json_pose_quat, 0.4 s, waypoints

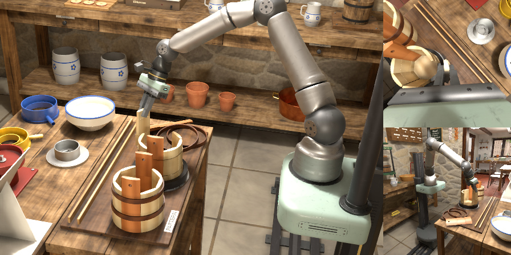R 621 -114 203, 27 36 -89, 81 -59 0, 11. Base. Camera 187 1356 1042, 15 -85 -50, -98 -20 4
{"arm": {"position": [0.621, -0.114, 0.203], "rotation": [0.104, -0.867, -0.440, -0.210], "gripper": 0.011}, "base": [0.000, 0.000, 0.000]}

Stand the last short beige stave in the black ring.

{"arm": {"position": [0.592, -0.087, 0.186], "rotation": [0.091, -0.897, -0.376, -0.215], "gripper": 0.000}}
